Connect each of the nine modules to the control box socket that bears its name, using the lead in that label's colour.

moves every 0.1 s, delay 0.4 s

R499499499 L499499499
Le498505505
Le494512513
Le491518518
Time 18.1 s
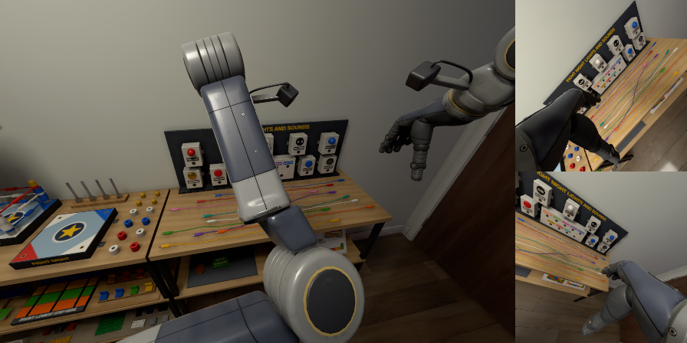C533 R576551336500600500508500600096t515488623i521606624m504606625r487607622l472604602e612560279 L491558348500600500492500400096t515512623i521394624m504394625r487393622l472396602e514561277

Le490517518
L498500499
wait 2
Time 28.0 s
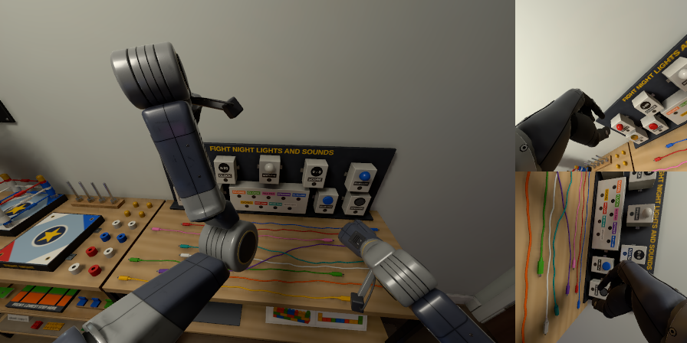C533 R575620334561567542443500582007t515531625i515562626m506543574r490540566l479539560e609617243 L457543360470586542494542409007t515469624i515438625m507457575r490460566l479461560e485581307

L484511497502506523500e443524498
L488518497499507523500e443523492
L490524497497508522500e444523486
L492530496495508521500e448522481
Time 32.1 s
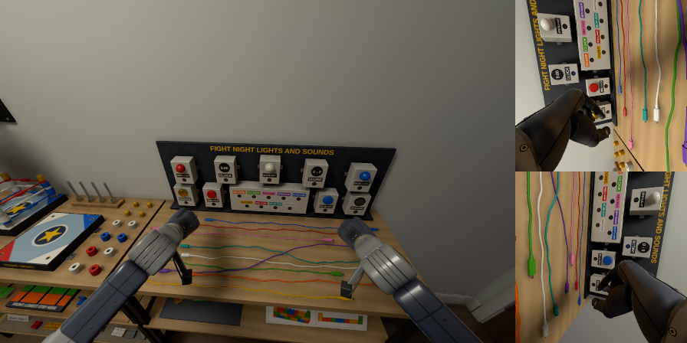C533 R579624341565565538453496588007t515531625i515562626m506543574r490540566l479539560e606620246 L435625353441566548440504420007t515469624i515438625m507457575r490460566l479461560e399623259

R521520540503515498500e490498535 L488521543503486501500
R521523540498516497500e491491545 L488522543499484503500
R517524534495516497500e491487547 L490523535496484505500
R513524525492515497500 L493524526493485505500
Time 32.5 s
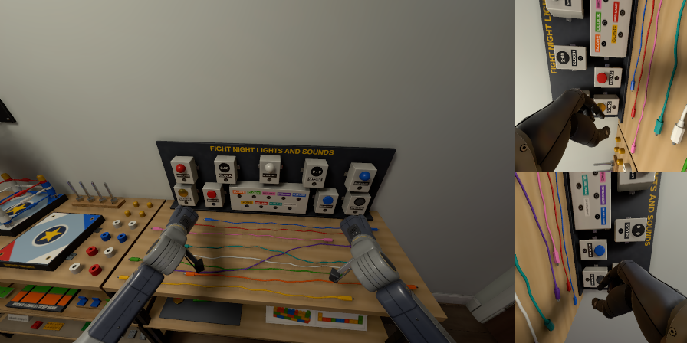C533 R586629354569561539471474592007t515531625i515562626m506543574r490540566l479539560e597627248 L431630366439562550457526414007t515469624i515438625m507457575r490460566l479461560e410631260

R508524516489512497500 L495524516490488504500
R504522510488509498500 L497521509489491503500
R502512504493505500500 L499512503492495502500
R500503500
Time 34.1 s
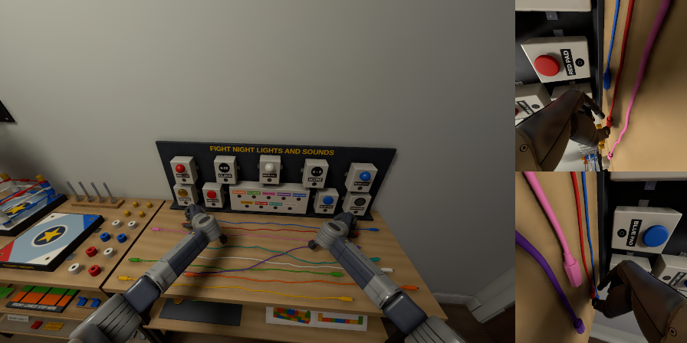C533 R597655372581559501505492600007t515531625i515562626m506543574r490540566l479539560e587622274 L424655386421559514489508401007t515469624i515438625m507457575r490460566l479461560e421623286

L499502499t503500500
Rt502505500i500496500 Lt503495500i500503500
R501501499t502506500i500495500 Li500504500
Rt502507500i500494500 Lt503494500
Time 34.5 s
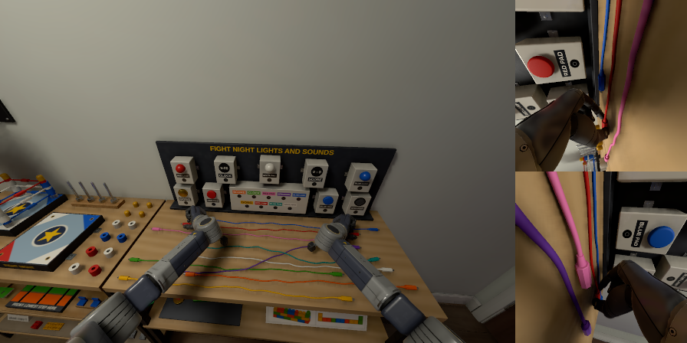C533 R596656372581559501505492600007t514531624i515562626m506543574r490540566l479539560e587622274 L425657387421559514488508401008t513470624i515438625m507457575r490460566l479461560e421623287

Rt502504500i500497500 Lt503494500i501504500
Rt503506498i501494498l500500499 Lt503494500i501504500
Rt503511496i502488495m500500497r500500497l500500497 Lt503496499i500503499
Rt504515495i503485494l501500497 Lt503491497i501508497m500500497r500500498l500500498
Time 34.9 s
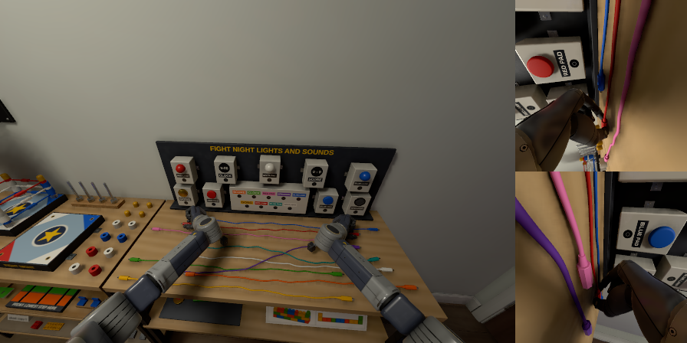C533 R596657372581559501505492600003t513534625i516560626m506543574r490540566l479539560e586622274 L425657387420559514489508401005t512468624i516440625m507457574r490460566l479461560e421623287

Rt504515495m500500497r500500497 Lt504486495i502513495r500500497
Rm500500497r500500497l501501498 Lt504486495i502514495m500500497r500500497l501500497
Rt503515495m500500497l501500498 Lt504486495i503515495m500500497r500500497
Rm500500497r500500497l500500498 Lm500500497r500500497l501500498
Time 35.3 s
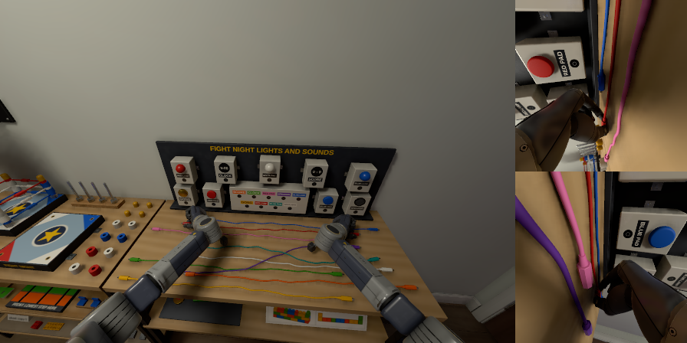C533 R597657372581559501505492600000t513535624i516558625m506544573r490540564l478539558e586622274 L425657387420559514488508401002t512466625i516441626m507457574r490460566l479461560e421623287

Rm500500497r500500497l500500498 Lt503486496m500500497r500500497l500500498
hold
R499500499m500500497r500501497l500501498 L500501498m500500497r500500497l500500498
R497493499499497500500 L500495498498503500500
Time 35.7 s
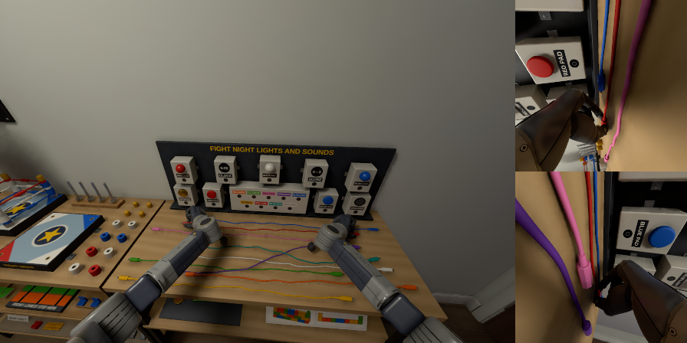C533 R597656372581559501505492600000t513536624i516558625m506544569r490540561l479540555e587622274 L425657387420559514488509401000t513464624i516442625m507456571r490460563l479461557e421623287

R494486498498494499500m500500497 L500487497498506501500m500500497r500499497l500499498
R488481495498491499500t503510497i501490497m500501498r499501499l500501499 L499479494498510503500t502488496i501512495m500500497l500499498
R481481491498488498500t502506498i500493498r499502499e510500491 L499477490496514504500t502492498i500508497
R476483489498486498500m500501500r500502500 L498477487496517505500t502494498i500506498m500499499r499498500l500499499
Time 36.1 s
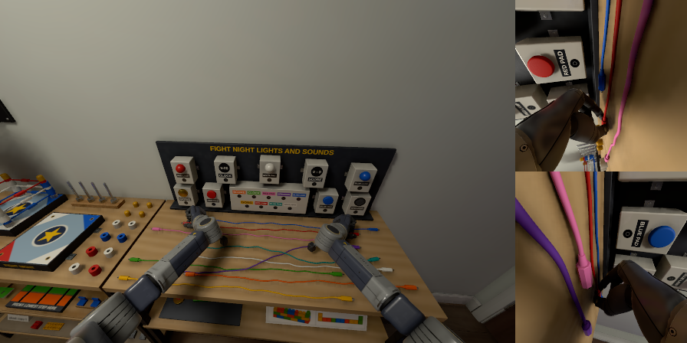C533 R597656372581559501505492600000t513536624i516558625m506544566r490540558l479540553e587622274 L424657387420559515488509401000t513464624i517441626m507456567r490460560l479460554e421623287

R473485489497486498500t502507498m500500501r500501501l500500501 L498478486496517505500m500499501l500499500
R471489490497486498500i501493498r500500501 L498479487496517505500
R470491492497486498500m500500501 L497480489496517505500e477491486
R469492494497486497500m500500501 L497480491496517505500
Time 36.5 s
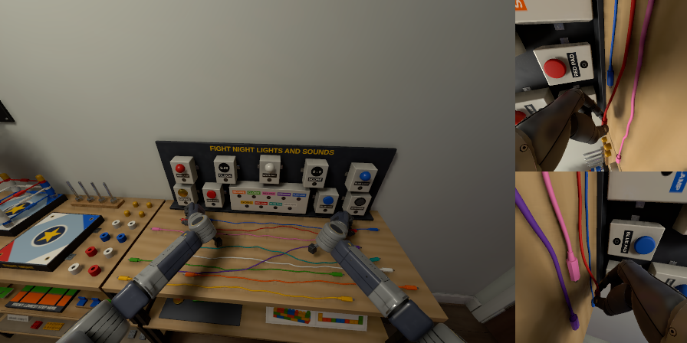C533 R590649370581557512488495599001t514535624i516558626m506545563r490542556l478541551e591622269 L424648384421556526471503404001t513465625i516442625m507456564r491459557l479459552e413624279

R467494496498485497500t501508498 L497479493495517505500t501492498i501507498
R462497498497484498500e501496505 L497479496495517505500t501493498
R458499500497483498500e500493511 L497479497496517505500t501492498
R453500501497483497500e496493514 L498481498496516504500t501493498
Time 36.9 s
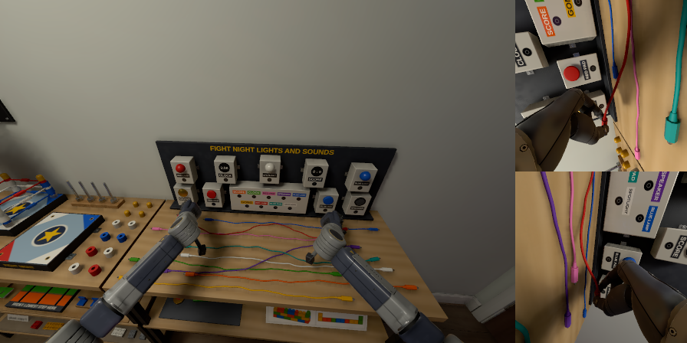C533 R579644367579556525470500595002t514535624i516558626m506545564r490542557l478541552e592623267 L424640380425553541450495414002t514465624i516442625m507455564r490457557l478458552e406622273

R450501501497483497500e492494517 L497481498496515504500r500500501l501501501
R449501502497483498500e491492519 L497481498496515504500
R450501502497483498500 L497482498497514504500
R450501502497483498500 L498483499497513504500
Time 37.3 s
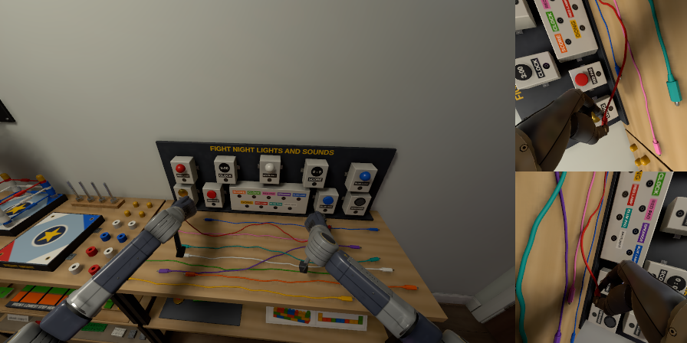C533 R560643368572554544445506583001t514535624i516558626m506545565r490542557l478541552e591621271 L423630379435550558428484433002t513465624i516441625m507455565r490457557l478458552e393611270

R450501502497483498500 L498484499496514504500
R450501503497483498500 L497484499496514504500
R451501503497483497500i501492497e484485524 L497484500496514503500i501508497
R454501503497482497500t501509498i502490497e485483523 L498485500496515503500i501507498
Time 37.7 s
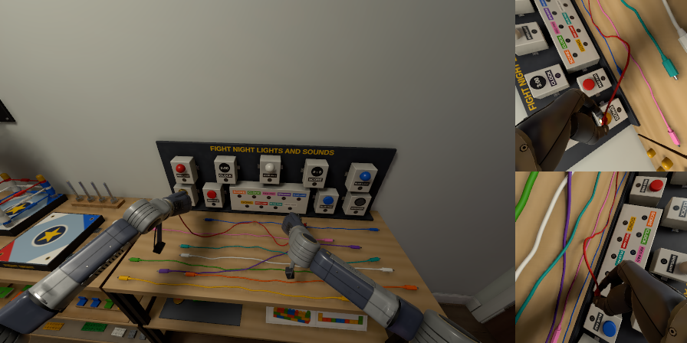C533 R537644370561553558426512566001t514535624i516558626m506545565r490542557l478541552e587618279 L422622379446549568416476451002t513465624i516441625m507455565r490458558l479459553e385599269

R459501503497482498500t501511497i502489496m500500499r500500499l501500499e487483519 L498487501497515504500
R473501506496482498500t501513496i502488496e494483515 L499491504496516505500
R487500511496483498500t502514495i502487495r500501499e501480513 L500496510496517505500
R496500522497484498500t502515495i502486495m500500499 L501498522496516504500
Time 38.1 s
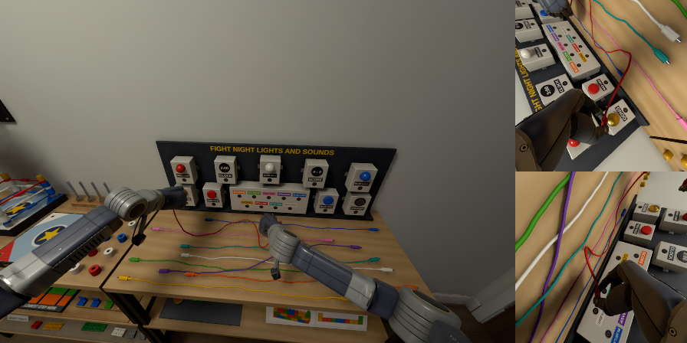C533 R517644372549554568414518548001t514535624i516558626m506545565r490542557l478541552e581614287 L421617379456550575410469468002t513465624i516442625m507455565r490458558l479459553e381589269

R500500531498487498500 L503499532497514504500
R502500532499492499500 L504500532498509503500e518495534
R502499525499496500500 L503500526499505502500e516495527
R501498512500498501500t503513496i502488496 L501499513e510498515
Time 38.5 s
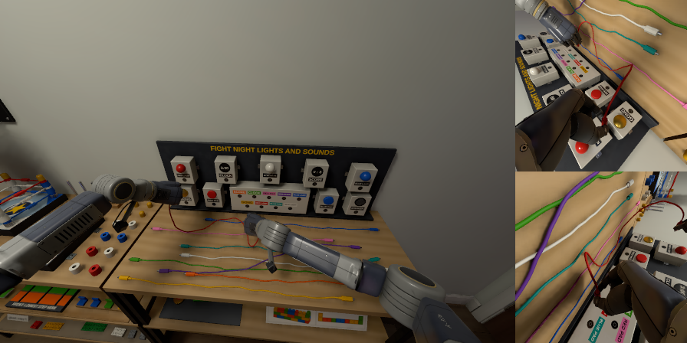C533 R503645377530556577405524519001t513535624i516558625m506545564r490543556l479541551e578603296 L421613384474553581408461495002t513465624i516442626m507455565r490458558l479459553e382583275

R501498502t502508498i501492498r500500499 L501498502e504501505
Rt502507498i501493498r499500500 Le501500501
Rm500500501l500500501
Rr500499501 Lt500493498m500500501
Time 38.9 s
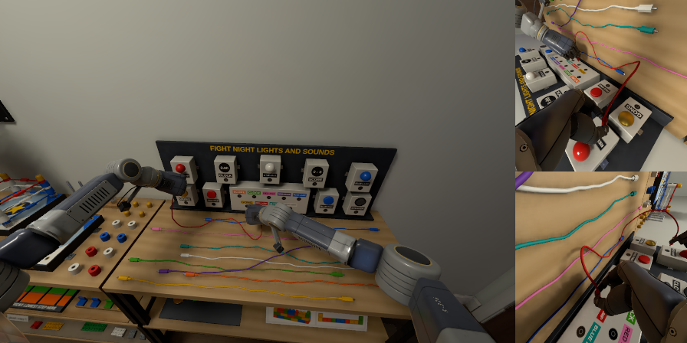C533 R503646388523558578404527509001t513536624i516557625m506545563r490543556l479541551e575597299 L422613395482555582409458507002t513465624i516442626m507455565r490458558l479459553e387581284

Rm500500502
hold
R502499498 L501499499
L502499499
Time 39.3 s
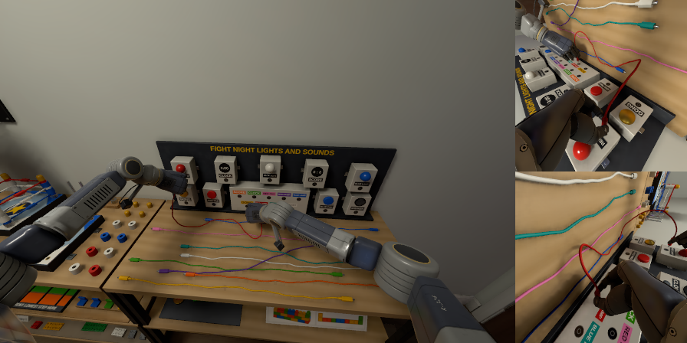C533 R503645389522557579404526508001t513535624i516558626m506545563r490543556l478541551e575597300 L422613397482554582410458508002t513465624i516442626m507455565r490458558l479459553e388581286

hold
hold
hold
R502500501501500500500t502511497i501490497 L502498502500499500500t501491497i501510496m500500499r500500499l500499499
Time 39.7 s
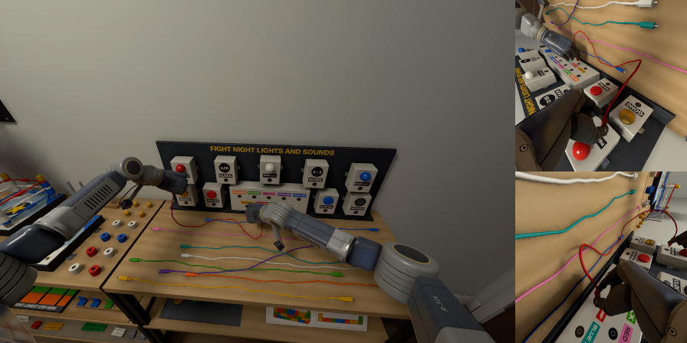C533 R503646389522557579404526508001t513535624i516558626m506545565r490542557l478541552e575597299 L422614397482554582410458508002t513465624i516442626m507455565r490458558l479459553e388581286

R502500503502500499500i501490496m500500499r500501499 L503498504500498500500t502490497i502511496m500500498r500500498
R502500504m500500498l500500499 L503498504500498500500l500499499
R501499503t503512496 L502499503t502489497r500499499
R501499503 L501499503i501510497r500499499l500500499
R501499503 L501499503m500500499
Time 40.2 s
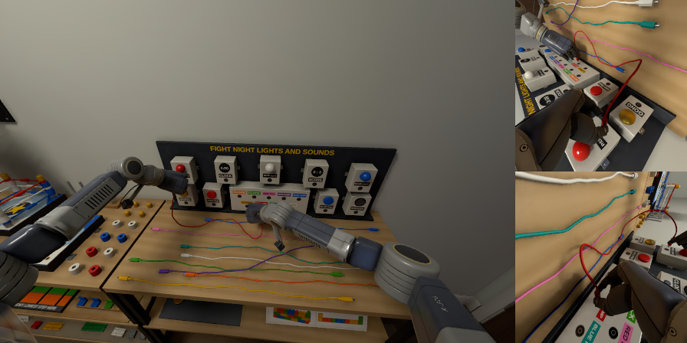C533 R503646390522557579404526508001t513535624i516558626m506545565r490542557l478541552e576597299 L422614397481554582410458507001t512465624i516442625m507455565r490458558l479459553e389581286

R500499504t502511497 L502499504
R501499504 L503499504
R503499505501500500500t501512496i502488496 L501498505t502487496i501512495
R506499506t501515495i502487495 L499498506501500500500t502485495i502515494
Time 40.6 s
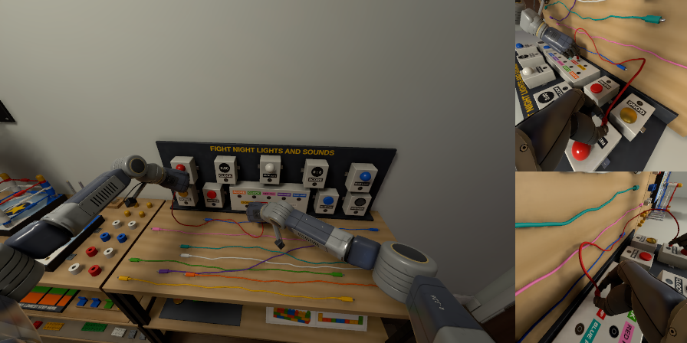C533 R503646392523556580404527509001t513535624i516558625m507545563r490543556l478541551e574596300 L423614399480554581409458506001t512465624i517442625m507455564r490457556l478458551e390581288

R505500506t502517494i503484494 L500499506t502482494i502516493
R504500506t502519493i503482493 L502500506t502480493i503518493
Rt502521492i503481492 Lt503477492i504519492
R503500505t502523491i504479491 Lt503476491i504520492
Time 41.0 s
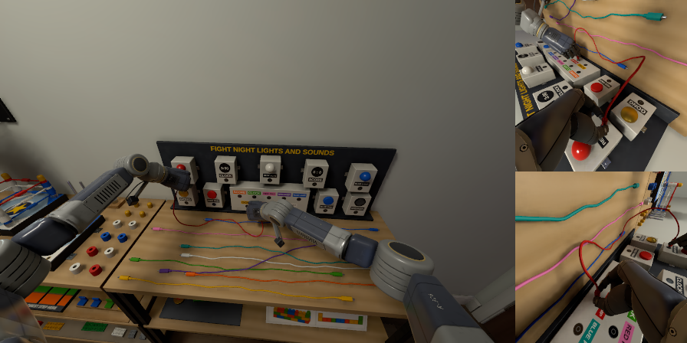C533 R503646394522556580404527508001t514535624i516557625m507545563r490543556l478541551e573596301 L423613402480555581409458506001t513465624i516443625m507455563r490457556l478458551e391581291

Rr500500499 Li500520491
hold
Lt507478492
R503500504
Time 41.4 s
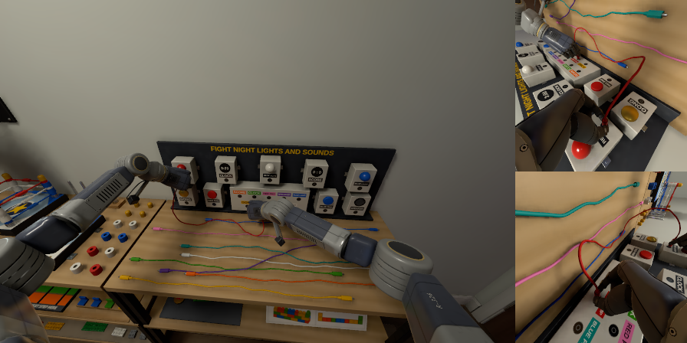C533 R504646395522556580404526508000t514536624i516557625m507545563r490543556l478541551e573596302 L423613403480554582409458505000t513465624i520444625m507455563r490457556l478458551e392581292

R502500501t501521492i503481492 L502500501t507480493i502518492
R502500499t501515495i503486495 L502500498500500500500t505485495i501514495
R502500499t501505499i501495499 L502500498t501495499i499505499
Rt501499500i500501500 Lt499501500i499499500
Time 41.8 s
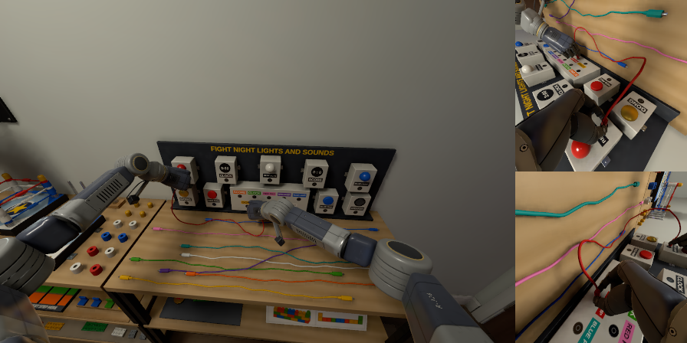C533 R504646395522556580404526508000t514536624i516557625m507545563r490543556l478541551e573596302 L423613403480554582409458505000t511464624i518444625m507455563r490457556l478458551e392581292

Rt500498500i499502500 L501499499t500502500i500498500
Rt500497500i499503500 Lt500503499i500497499
Lt500503500
Li500498500
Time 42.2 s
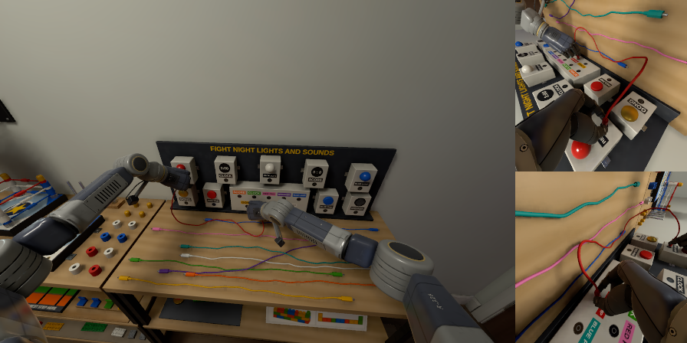C533 R504646394522555580404527508001t514535624i516558625m507545563r490543556l478541551e573596301 L423613401480554581409458505000t511464624i518443626m507455563r490457556l478458551e391581290

Lt502502500i499498500m500501505r500502503l500501504
Rt500499500m500500502r500499502l500500501 Lt503501500i498498500m500502507r500503504l500501503
Rt501499500i500501500m500499505r500497503l501497503 Li498499500m500502507r500502507l501502506
Rm500499504r500498506l501498505 Lt502500500m499500503l501501503
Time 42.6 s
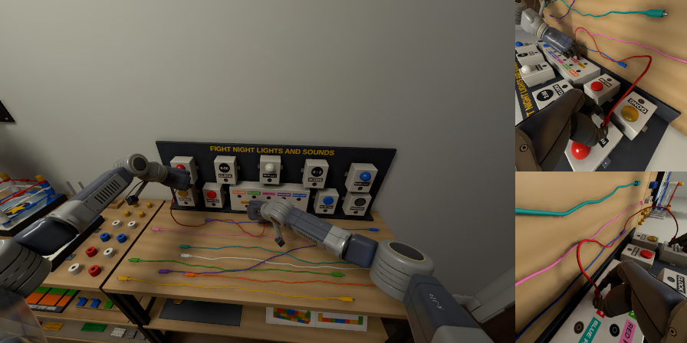C533 R504646394523555580404527509006t514532625i515561626m507545563r490543556l478541551e573596300 L423613401480554581409458505005t511468624i518440625m507455563r490457556l478458551e391581290

Ri500501500m500499507r500499504l501499503 Lm499500502r500500504l500500503
R501500498501500500500l500500502 L501499498501501500500m500500502l500500502
R501502494507498500500m500500505r500500502l500500502 L500501493507504500500m500500502r500500502
R501503489514496499500 L498503488514507500500i499500500m500500502e489523477
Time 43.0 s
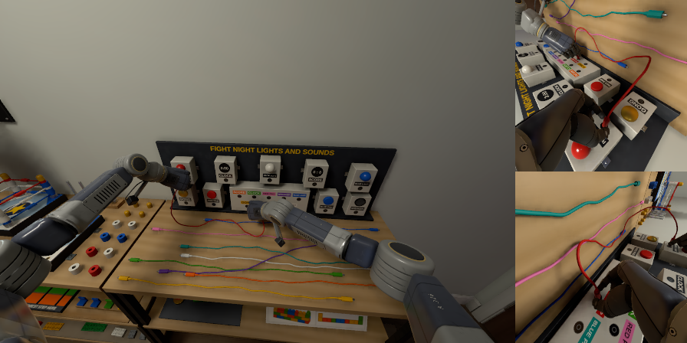C533 R504646394523555580404527509007t515531625i515562626m507544566r490541558l478539553e573596300 L423613401480554582409458505007t514469624i516437625m507458570r490460562l478460556e391581290

R500503486517495499500r500500502l501500502 L498504485517509499500m500499502l501500501e490530472
R500503487516495499500r500500502 L498503486516509499500
R501502492511497499500r500500502l500500502 L499501492510506500500
Rr500500502 L500500497504502500500
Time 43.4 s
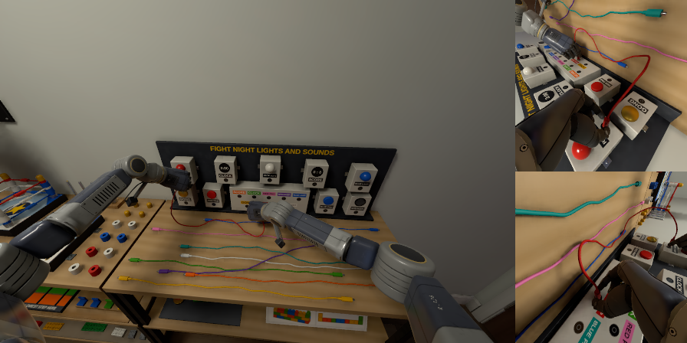C533 R504646393522552583404526509007t515531625i515563626m507543572r490540562l478539556e574598299 L423614400482551584409458506007t514469624i516437625m506458572r490460565l478461558e390583287

Rl500500501 Lm500500501
hold
Rt500501500i500499500 L501499499t500497500i500503500
R502498499500499501500t501506499i501495499r500500499l500500499 L500499500t501497499i501503499m500500499
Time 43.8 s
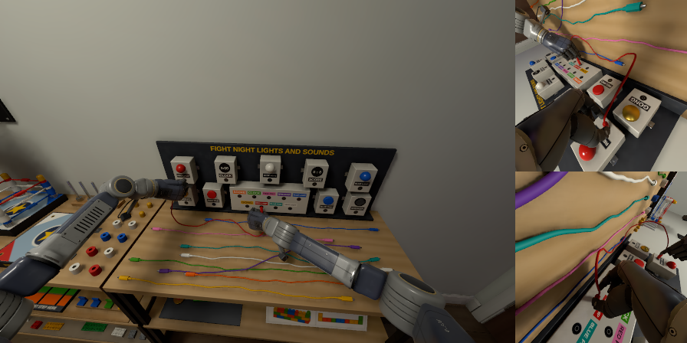C533 R504647389517533593404526508007t515531625i515563626m507543574r490540565l479539559e578611291 L422614396493532595410458507007t515469624i515437625m506457574r490460566l479461559e387594277

R503497500t500504500i500496500r499500500l501500500 L499499500501501500500t500498500i500502500m500499500
R503498500t500505500i500495500 L500499500t500497501i500503501
Rt499504500i500496500r500500501l500500501 Lt500498501i500502501
R501499499t500505500i501495500 Lt500496500i501505500
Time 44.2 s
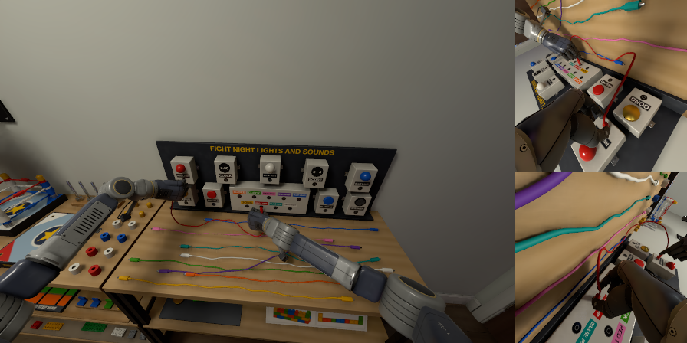C533 R504647389517532593404526508007t515531625i515562626m507543574r490540566l479539559e578611290 L422615396493531595410458507006t515469624i515438625m507457574r490460566l479461559e387595277

Rt500503500i500500499 Lt500494500i500502500
Rt501504498i501495498r500500499l501500499 Lt500498499i500503499
Rt501509497i502490497m500500497r500500497l501500497 Lt500495498i501507498m500501498r500500498l500500499
Lm500500497r500500497l500500497
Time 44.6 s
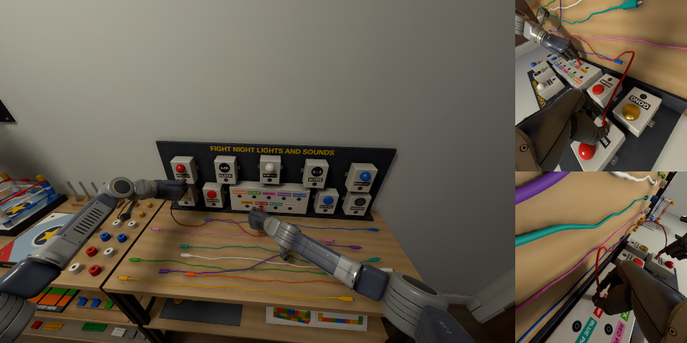C533 R504646389516532593404525507000t515537625i516557626m507543574r490540566l479539560e579610290 L421615397494531595410458508002t515465625i516441626m507456574r490460566l479461559e387596277

Rm500500497r500500497l501500497 Lt500494498i501507498m500500497r500500497
Rm500500497r500500497l501500497 Lm500500497r500500497l500500498
Rm500500497r500500497 Lt501493498m500500497r500500497l500499498
Rm500500497r500500497l500501498 Lm500500497r500499498l500499498
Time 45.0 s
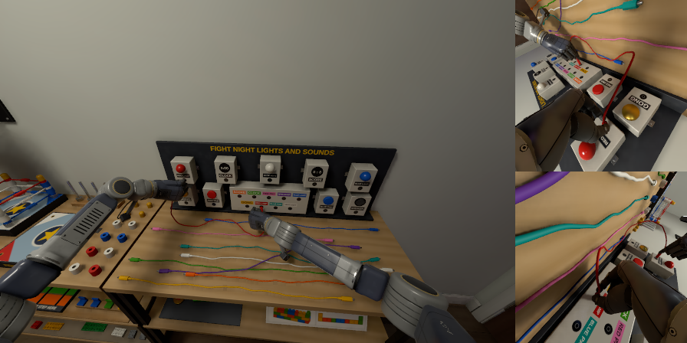C533 R504646390516532593404525507000t515538624i517555626m507543572r490540564l479539558e579610290 L421615396494531595410458508000t515464624i516443626m507456573r490460565l479461559e387596277

Lm500500497r500499498l500499498
Rm500500497r500501498l500501499 Li501507498
R500501502 L502500501
R499502504m500501498l500501499 L503501503m500500499r500499499
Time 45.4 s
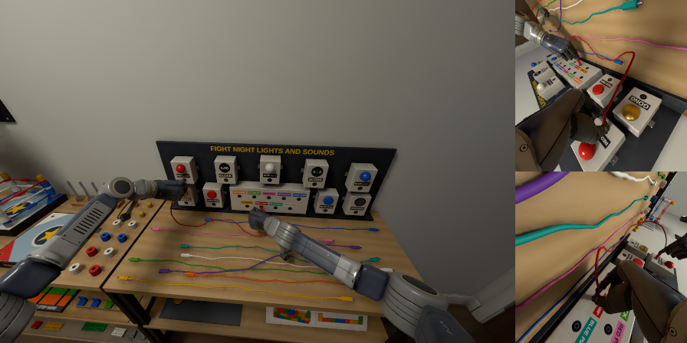C533 R504646389516532593404526507000t515538624i517555626m507543568r490540560l479539554e579610290 L421615397494531595410458508000t515463624i516444626m507456569r490460561l478460555e387596277

R500501507500501499500r499501499l500501499 L503501506501499500500
R503500510501501499500 L502500510t500492498i501507498m500500498r500499499l500500499
R507500515 L502499514
R509501518501501500500 L503498517502499501500r500500499
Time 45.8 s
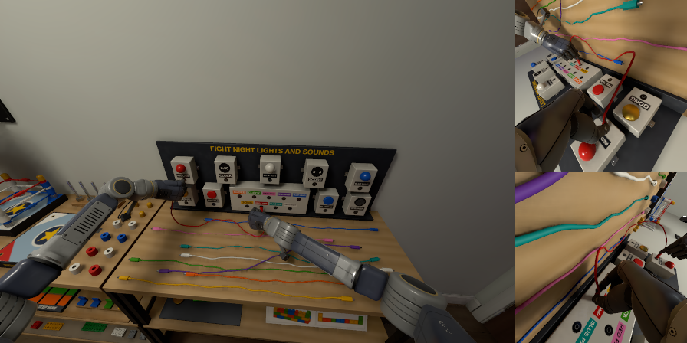C533 R504647390516532593404525507000t516538624i517555626m507544565r490541559l479540553e578610291 L422615397494531595410458508000t516463624i516444626m507456567r490459559l478459554e388596278

R509501517501502499500 L504498515i501508497
R508502515
R506502509499501500500 L505500507500501500500
R503501504499500501500 L505499502499502500500
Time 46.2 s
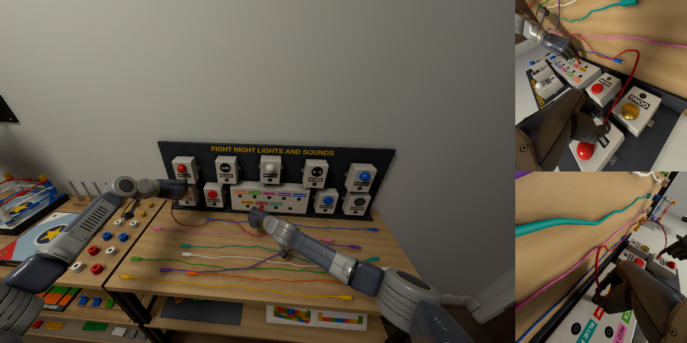C533 R504647394516531594404526508000t517538624i517554625m507544564r490541558l478541552e577609295 L422615401492530595410457506000t520464625i516443626m507456565r490458558l478459553e390596283

R503500503 L505499502
R503500504 L505499503
hold
hold
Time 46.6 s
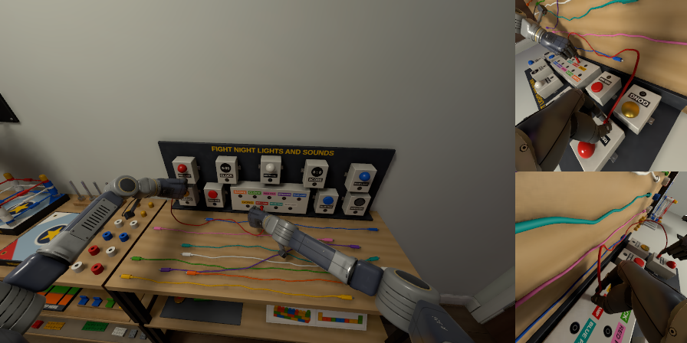C533 R504646393517532593404526508000t516538625i517554626m507544564r490541558l478541552e577609294 L422614400492530595410457506000t521465625i516444626m507456565r490458558l478459553e389595281

R502500500500500500500 L509497502
R500499497r500501499 L512496501
R499499497t500505498i500496498m500500502r500500501l501499501 L510496503
R500499497500499501500t500498499i499503499m500500506r500500504l501498503 L506497505501500500500e502498505
